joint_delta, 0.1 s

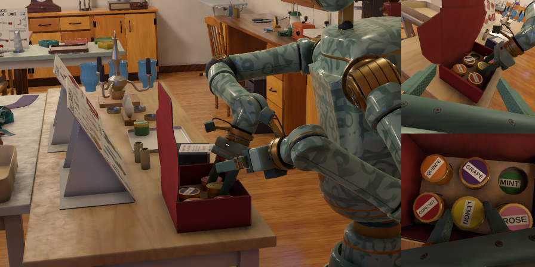R joints 95 3 -102 109 78 -91 -69, 436 96 55, 42 23 -88, 48 -88 1, 53. L joints -13 42 40 134 -97 80 -64, 391 295 184, 55 -75 -36, -81 -59 -1, 110. Torso joints 251. Base. Camera 513 1667 630, -2 -96 -27, -100 3 -3

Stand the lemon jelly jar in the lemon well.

R490500493498485505501490 L500500500500500500500500
